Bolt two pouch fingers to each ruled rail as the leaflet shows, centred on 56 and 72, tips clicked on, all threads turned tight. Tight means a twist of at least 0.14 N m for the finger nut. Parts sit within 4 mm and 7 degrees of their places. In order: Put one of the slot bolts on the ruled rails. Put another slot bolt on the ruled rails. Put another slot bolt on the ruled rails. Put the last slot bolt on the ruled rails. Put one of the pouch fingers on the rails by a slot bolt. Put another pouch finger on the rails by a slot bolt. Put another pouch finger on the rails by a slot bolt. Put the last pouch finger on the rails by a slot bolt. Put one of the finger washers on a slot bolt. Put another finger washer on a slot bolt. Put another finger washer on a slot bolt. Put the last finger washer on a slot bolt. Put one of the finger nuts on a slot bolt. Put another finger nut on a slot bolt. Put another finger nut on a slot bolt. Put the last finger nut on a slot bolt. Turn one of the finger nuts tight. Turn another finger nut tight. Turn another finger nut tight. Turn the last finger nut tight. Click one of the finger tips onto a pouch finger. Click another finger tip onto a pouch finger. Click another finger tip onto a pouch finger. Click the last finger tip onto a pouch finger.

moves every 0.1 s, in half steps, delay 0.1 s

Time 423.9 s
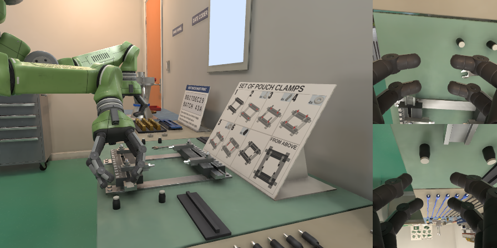C510 R468548373528578444591497541046t519465647i518527647m482525647r482476647e400488350 L445537499500600499592500538032t518524631i518476630m482476630r482524630e383489455

Rt500511497i500480494m500481494r500518494 L454508581503436499500
Rt500502500i500498500m500499500r500501500 L462506565500448500500
R496500499500500500500t500506499i500492498m500494498r500506498 L472504543500464500500
Rt500500501i500507502m500508502r500492502 L484502520502482501500
L494500506
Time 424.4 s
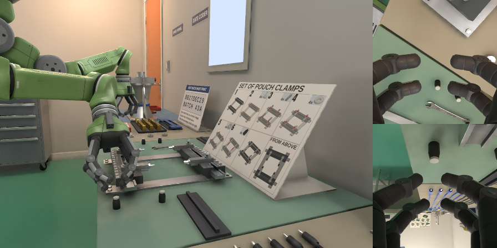C510 R466549371530571436590500543022t519479646i518516646m482516645r482484645e400488350 L434539520501600499557500582032t518524631i518476630m482476630r482524630e383491462

hold
hold
hold
hold
R498502499
hold
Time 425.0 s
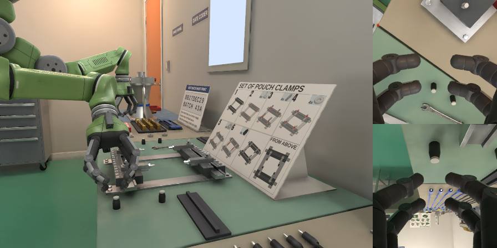C510 R466549371530571436590500543026t519479646i518521647m482521646r482479646e400488350 L433539521500600500555500584032t518524631i518476630m482476630r482524630e384491463

hold
R499500497
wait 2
R498518499e509496512 Le507488505
R498534499e512502515
R498538499500500500500e510510514 Le507494505
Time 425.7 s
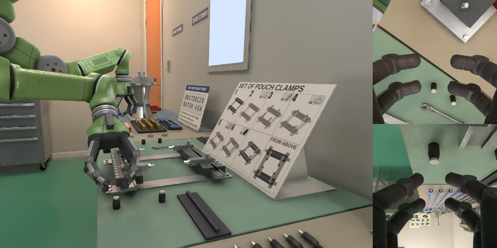C510 R466550371530571436590500543026t519479646i518521647m482521646r482479646e401488350 L433539521500600500555500584032t518524631i518476630m482476630r482524630e383490463

R498532499
R498518499
hold
hold
hold
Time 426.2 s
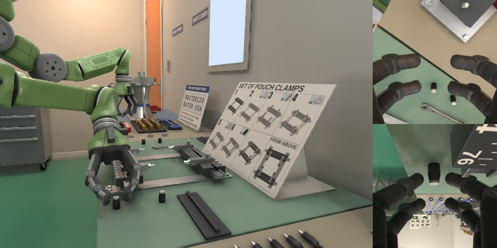C510 R466557371530571436591500543026t519479646i518521647m482521646r482479646e402490352 L433539521500600500555500584032t518524631i518476630m482476630r482524630e383490462

hold
Rt500504500i500495500m500496500r500504500
hold
Rt500504500i500495500m500495500r500504500
Rt500504500i500495500m500495500r500504500
Rt500504500i500495500m500495500r500504500
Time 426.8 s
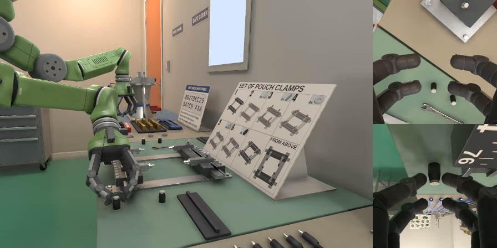C510 R466557371530571436590500543017t519483646i518516647m482517646r482483646e402490351 L433539521500600500555500584032t518524631i518476630m482476630r482524630e383490462

Rt500504500i500495500m500495500r500504500
Rt500504500i500495500m500495500r500504500
Rt500499500i500500499m500495500r500504500
Ri500500499m500495500r500504500
Rm500495500r500504500
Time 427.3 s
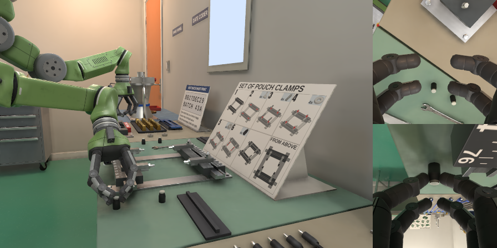C510 R466557371530571436590500543012t519486647i518513647m482509647r482489646e402490351 L433539521500600500555500584032t518524631i518476630m482476630r482524630e383490462

Rm500495500r500504500
Rr500504500
Rr500505500
Rt500504499i500495498m500495498r500504498
Rt500507497i500490496m500490495r500509495
Rt500510496i500486494m500485492r500513493
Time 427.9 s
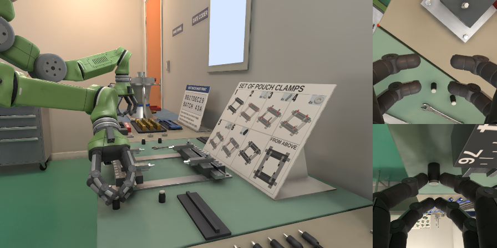C510 R466557371530571436590500543012t519485647i518513647m482506647r482492647e402490351 L433539521500600500555500584032t518524631i518476630m482476630r482524630e383490462

Rm500486493
Ri500487495
hold
hold
hold
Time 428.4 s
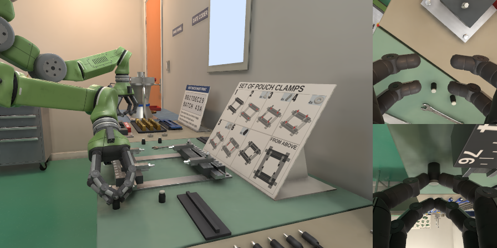C510 R466557371530571436590500543008t519487646i518511646m482504646r482493646e402490351 L433539521500600500555500584032t518524631i518476630m482476630r482524630e383490462

hold
R498486499
R501462503502504501500
R513450511506516502500
R529456525510536501500
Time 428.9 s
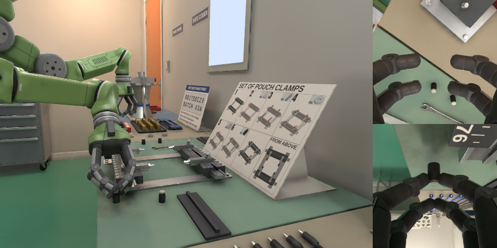C510 R466552371529572436591500541008t519487646i518511646m482504646r482493646e402488351 L433539521500600500555500584032t518524631i518476630m482476630r482524630e383490462

R542466536512552502500
R549472541512558502500
R549474541508558503500
R547474542504558501500
R545472541499558502500e614446574 Le506498506
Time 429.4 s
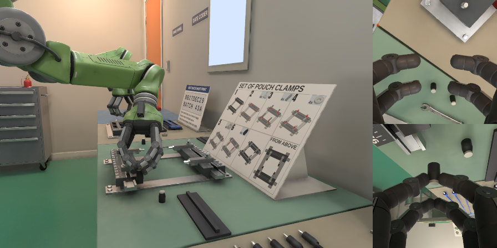C510 R477544381497577436600500495008t519487646i518511646m482504646r482493646e419481368 L433539522500600500555500584032t518524631i518476630m482476630r482524630e383490462

R545472541497558501500
R548470545498556495500
R547468546501552485500
R537476541512542472500
R515490529524528456500
